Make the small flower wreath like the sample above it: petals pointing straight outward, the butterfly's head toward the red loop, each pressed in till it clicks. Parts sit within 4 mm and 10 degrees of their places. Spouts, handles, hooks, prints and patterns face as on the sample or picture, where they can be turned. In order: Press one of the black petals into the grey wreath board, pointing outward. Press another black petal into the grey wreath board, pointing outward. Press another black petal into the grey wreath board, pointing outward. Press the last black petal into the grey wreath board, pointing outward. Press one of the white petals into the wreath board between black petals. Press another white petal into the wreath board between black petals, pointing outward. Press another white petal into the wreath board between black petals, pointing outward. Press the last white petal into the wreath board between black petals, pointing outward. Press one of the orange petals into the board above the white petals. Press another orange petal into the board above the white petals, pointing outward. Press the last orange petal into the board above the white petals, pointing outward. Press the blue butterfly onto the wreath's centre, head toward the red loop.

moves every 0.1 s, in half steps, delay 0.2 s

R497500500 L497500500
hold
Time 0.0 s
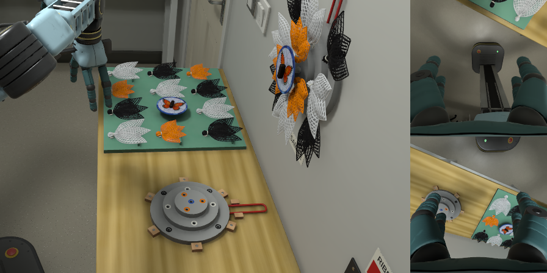C538 R448658484500600500448500585112t519434631i519566631m481566631r481434631e435597408 L412657555500600500552500415112t519566631i519434631m481434631r481566631e349615597

hold
R499498499
L499498499
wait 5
B502497495
B508488483
B515475467
B522463453
B526454441
B529448433
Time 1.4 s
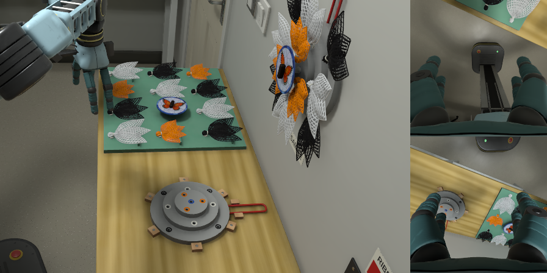C538 R456657471500600499455501589112t519434631i519566631m481566631r481434631e438597396 L427657545500600499545499411112t519566631i519434631m481434631r481566631e369614590

B530446430
B529448433
B526453439
B522461449
B516472463
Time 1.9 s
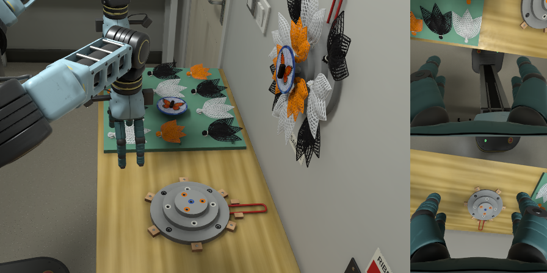C538 R477658430500600500476500597112t519434631i519566631m481566631r481434631e442597359 L465657509500600500524500403112t519566631i519434631m481434631r481566631e421614565

B509485480
hold
hold
hold
hold
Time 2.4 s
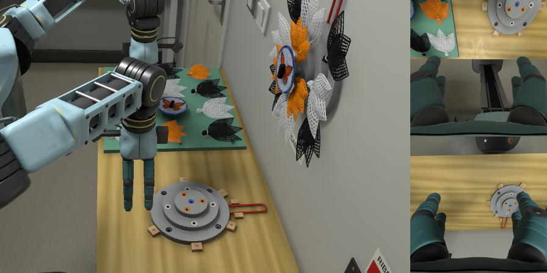C538 R482658412500600500485500599112t519434631i519566631m481566631r481434631e441596349 L477657492500600500515500401112t519566631i519434631m481434631r481566631e434615556

hold
hold
hold
hold
hold
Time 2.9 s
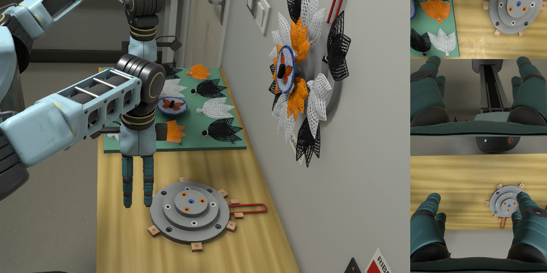C538 R482658412500600500485500599112t519434631i519566631m481566631r481434631e441597348 L477657492500600500515500401112t519566631i519434631m481434631r481566631e435615555

hold
hold
R497500497 L495508507t500494500i500506500m500506500r500494500
R493498495 L491516517t500488500i500512500m500512500r500488500
R489498494 L484530533500500497500t500488500i500512500m500512500r500488500
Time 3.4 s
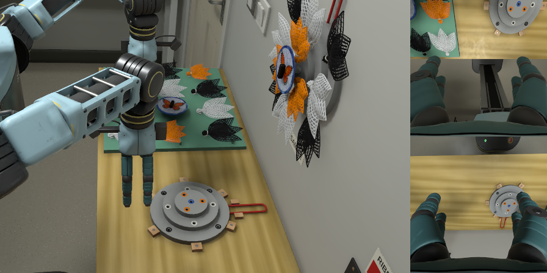C538 R482658413500600500485500599112t519434631i519566631m481566631r481434631e441597348 L477657493500600500515500401112t519566631i519434631m481434631r481566631e435615555

R485498492 L478544547t500489500i500511500m500511500r500489500
R481500488 L475556561500500494500t500489500i500511500m500511500r500489500
R478500485 L471566569500500494500t500489496i500511498m500511498r500489498
R474500480 L468570575502500493500t500489490i500511493m500511493r500489493
R471500477 L465572578t500485484i500512487m500512487r500488487
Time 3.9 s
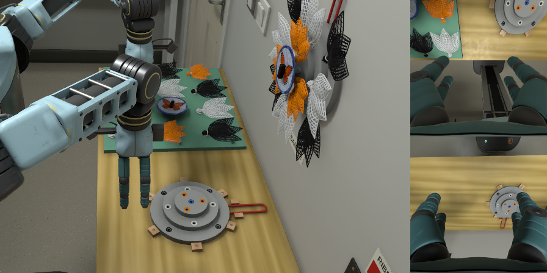C538 R480658411500600500485500599112t519434631i519566631m481566631r481434631e439598346 L474665502502600500515499401077t519546631i519452631m481452631r481548631e428621563

R467498473 L465572580503500494500t500485484i500516483m500516483r500484483
R465498470 L465572580503500494500t500488488i500514485m500514485r500486485
R463498469 L466572582502502493500t500491492i500510489m500510489r500489489
R463500469 L466570582t500494496i500508493m500508493r500492493
R463500469 L465568583502500496500t500498499i500504498m500504498r500496498
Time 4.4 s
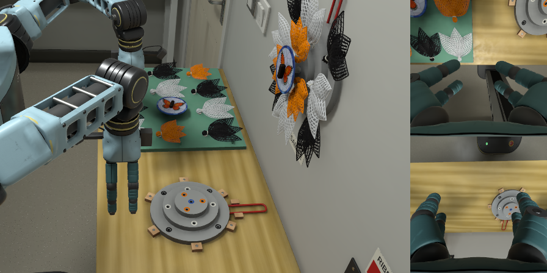C538 R474657406500600500485500599112t519434631i519566631m481566631r481434631e434602340 L468680517506600501515500401038t519526611i519472613m481472613r481528613e413631573

R462500470 L465568583503500494500t500493495i500513493m500513493r500487493
R460500468 L464566585503500494500t500499500i500502499m500502499r500498499
R460500468e483546467 L464564585502500493500t500499499i500503498m500503498r500497498
R462500467 L463562587502500493500t500502502i500497502m500497502r500503502
R463500469 L463562587502500493500i500498501m500498501r500502501
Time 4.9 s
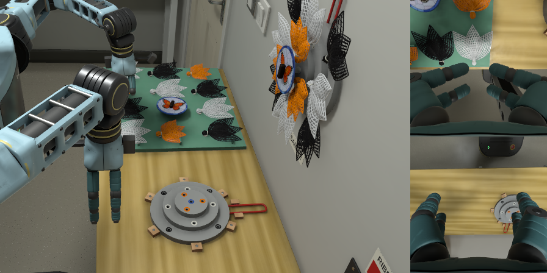C538 R467658401500600500485500599112t519434631i519566631m481566631r481434631e430609333 L463692532510600501514499401023t519520608i519481608m481481608r481519608e393640576

R465500470 L462560589503500494500e406536483
R466500472 L462558592505500493500e410534479
R469500474 L462556589503500492500e418528475
R474500478 L464558585e426522475
R477500481 L470560571503500494500e447510481
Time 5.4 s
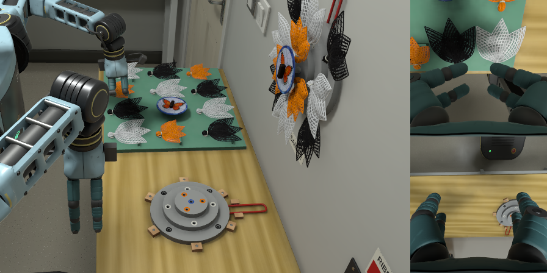C538 R460658395500600501485500599112t519434631i519566631m481566631r481434631e427620328 L456705551515599501514499401027t519522609i519478609m481478609r481521609e375647574

R482500484 L476560554e464504487
R485500487 L484552533e483500494
R489500491 L491540517501500499500e492502497
R492498494 L495524507e497498500
Le497500500
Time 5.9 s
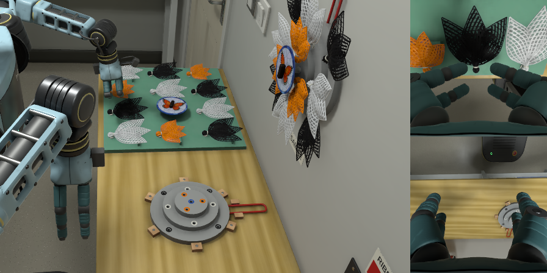C538 R457658392500600500485500599112t519434631i519566631m481566631r481434631e426626326 L452715561517599502514500401027t519522609i519478609m481478609r481521609e368648571

hold
hold
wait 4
R496500498 L497498497
hold
hold
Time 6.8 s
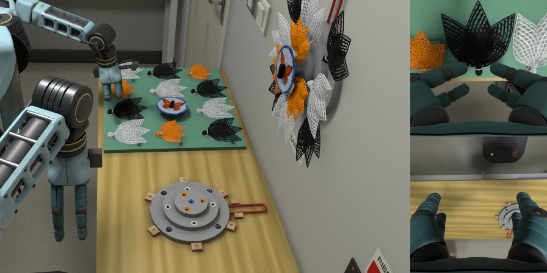C538 R456657392500600500485500599112t519434631i519566631m481566631r481434631e426626326 L451717562517598503514500401027t519522609i519478609m481478609r481521609e368648571

R497500497
hold
hold
hold
Lm500506504r500494504
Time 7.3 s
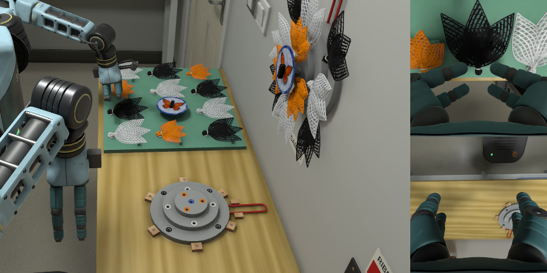C538 R456658391500600500485500599112t519434631i519566631m481566631r481434631e426627325 L451717562517598503514500401027t519522609i519478609m481478609r481521609e368648571

hold
hold
Lm500506503r500494503
Lm500506503r500494503
Lm500504503r500496503
Lm500501504r500499504
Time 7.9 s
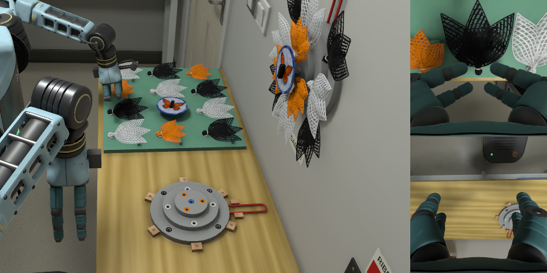C538 R456658391500600500485500599112t519434631i519566631m481566631r481434631e426627325 L451717562517598503514500401027t519522609i519478609m481486614r481514614e368648571

Lm500498504r500502504
Lm500497504r500503504
Lm500496504r500504504
Lm500496504r500504504
Lm500496504r500504504
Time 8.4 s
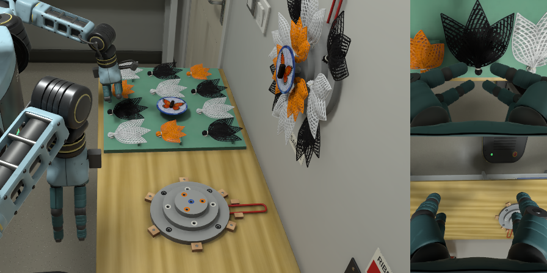C538 R456658391500600500485500599112t519434631i519566631m481566631r481434631e426627325 L451717562517598503514500401027t519522609i519478609m481483622r481517622e368648571

Lm500496504r500504504
Lm500496504r500504504
L499500499m500496504r500505504
L499514499500498500500m500495504r500505504
L497530500m500495503r500505503
L497544500500496500500m500494503r500506503
L497550500m500494503r500506503
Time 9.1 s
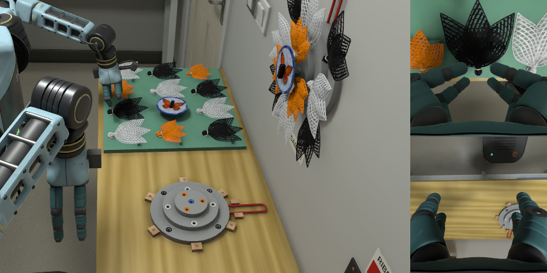C538 R456658391500600500485500599112t519434631i519566631m481566631r481434631e426627325 L451719561517598503515500401027t519522609i519478609m481476628r481524628e368648571

L499544501m500494503r500506503
L499534499
hold
hold
hold
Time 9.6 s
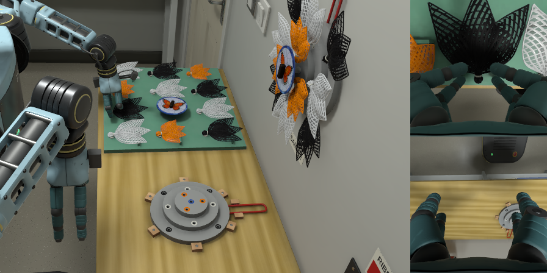C538 R456658391500600500485500599112t519434631i519566631m481566631r481434631e426627325 L451727562517599503516500401027t519522609i519478609m481469631r481531631e371647572

L497500500
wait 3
Lm500507500r500493500
Lm500510501r500490501
Lm500515498r500485498
Lm500515497r500485497
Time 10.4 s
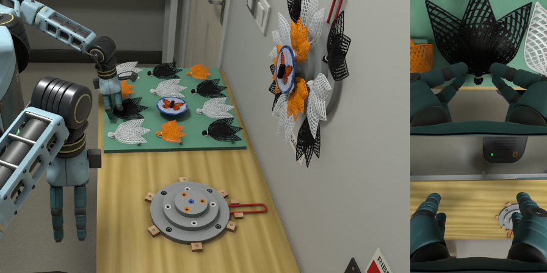C538 R456658391500600500485500599112t519434631i519566631m481566631r481434631e426627325 L451727562517598503516500401027t519522609i519478609m481471631r481529631e371647572

Lm500515496r500485496
Lm500514497r500486497
Lm500512497r500488497
Lm500513497r500488497
Lm500513496r500487496
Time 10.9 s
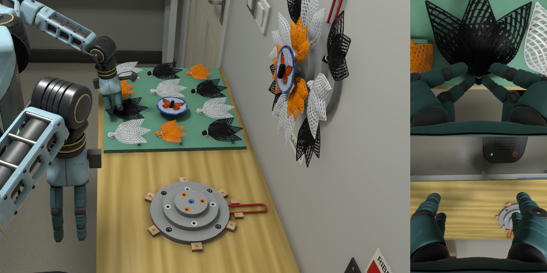C538 R456658391500600500485500599112t519434631i519566631m481566631r481434631e426627325 L451727562517598503516500401027t519522609i519478609m481488629r481512629e371647572

Lm500513495
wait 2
L499482499
L500456494500502500500
L510422478500510500500e486504497
L521400454500522500500e504506502
L538406417500542500500
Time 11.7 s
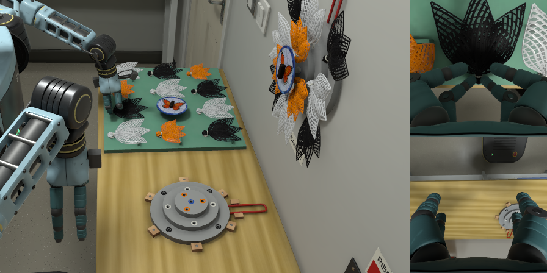C538 R456658391500600500485500599112t519434631i519566631m481566631r481434631e426627325 L452722561517598503515500401027t519522609i519478609m481489630r481511630e369647572

L554426384500558500500
L565454360500570500500
L568476346500578500500
L567490339497582500500
L564498336497582500500
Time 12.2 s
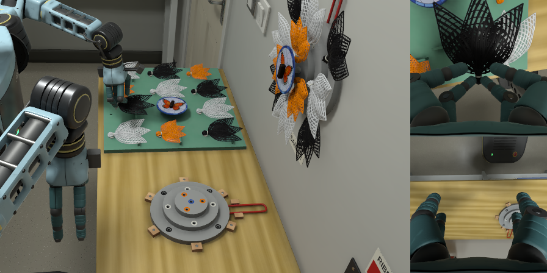C538 R456657391500600500485500599112t519434631i519566631m481566631r481434631e426627325 L461708540517599497479501402027t519522609i519478609m481489630r481511630e384644576

L563498334497584500500e679462477
L562500333497586500500e680460457
L560500331497588500500e678466437
L559500333499588499500
L556498333499590499500
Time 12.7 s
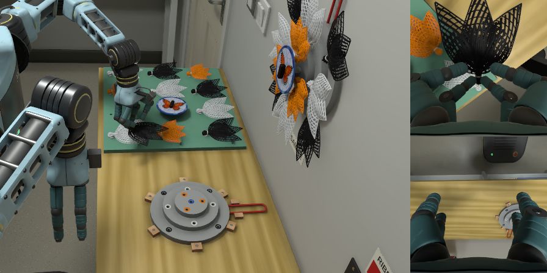C538 R456658391500600500485500599112t519434631i519566631m481566631r481434631e426627326 L473708512512599489435500424027t519522609i519478609m481489630r481511630e418637571

L556500333497590500500
L554500334496592498500
L554500337496592498500
L554498340496592498500e603514363
L555498344496592498500e589514354
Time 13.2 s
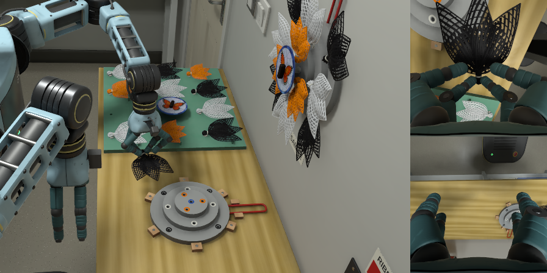C538 R456658391500600500485500599112t519434631i519566631m481566631r481434631e426627326 L484708481503599484404499474027t519522609i519478609m481489630r481511630e446636551

L554500348497592500500e575522345
L553508354497590500500
L550530368497584497500
L542558386497574497500
L531570421497552497500
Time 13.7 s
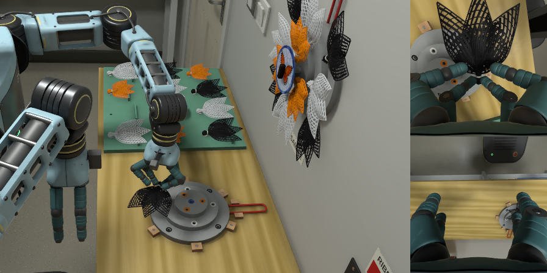C538 R456658391500600500485500599112t519434631i519566631m481566631r481434631e426627325 L494709451492599485406498533027t519522609i519478609m481489630r481510630e461641522

L516568455497530497500
L508548482
L502528496
hold
hold
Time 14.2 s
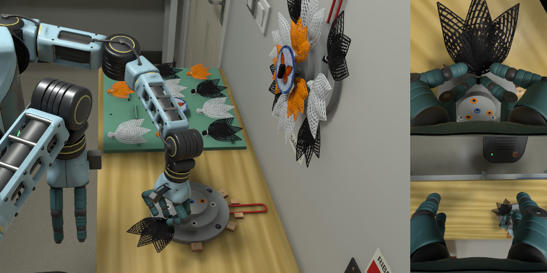C538 R456658391500600500485500599112t519434631i519566631m481566631r481434631e426627326 L499720439489598486419499558027t519522609i519478609m481489630r481510630e462649508

hold
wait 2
R497498503
hold
L497498506
hold
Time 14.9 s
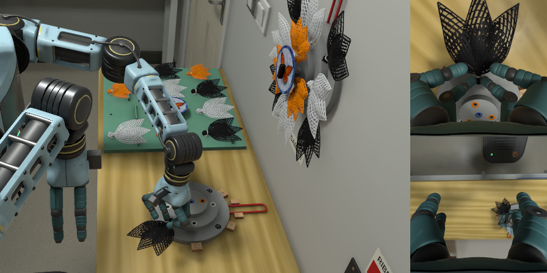C538 R456658391500600500485500599112t519434631i519566631m481566631r481434631e426627325 L499721439489598486419500559027t519522609i519478609m481489630r481510630e462649508

hold
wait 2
L499500501
L497504500
L496510501
L496512501
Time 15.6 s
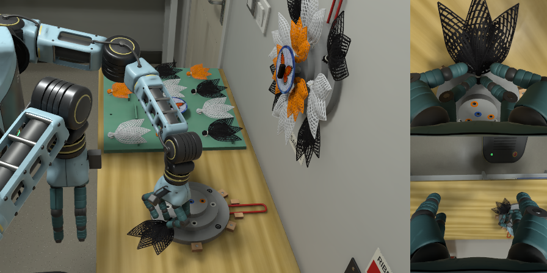C538 R456658391500600500485500599112t519434631i519566631m481566631r481434631e426627325 L499721439489598486419500559027t519522609i519478609m481489630r481510630e462649508

L496514501
L497514503
L499514501
L499514501
L499514501
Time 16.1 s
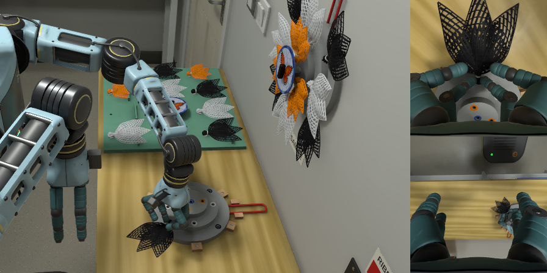C538 R456658391500600500485500599112t519434631i519566631m481566631r481434631e426627325 L499724439489598486419500559027t519522609i519478609m481489630r481510630e462650508

L497516500
L496516501
L496516501
L497518503
L497520500
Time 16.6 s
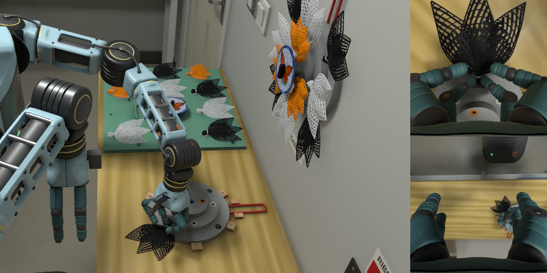C538 R456657391500600500485500599112t519434631i519566631m481566631r481434631e426627325 L499726439490598486419500559027t519522609i519478609m481489630r481511630e461652507

L499500501500500500500
hold
hold
hold
hold
